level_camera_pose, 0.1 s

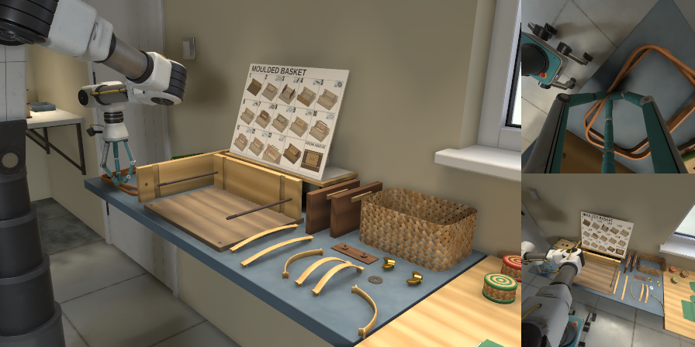R -464 458 1437, 1 100 0, 59 0 81, 0, tips 0 -9 198, 4 4 199, -3 4 199. Base. Camera 483, 0 28 96, 100 0 0
R384615609501600500559500581000t500500500i500500500m500500500 B500500500

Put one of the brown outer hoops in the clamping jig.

R384603610501600500559499581047t500529487i466479479m534479479
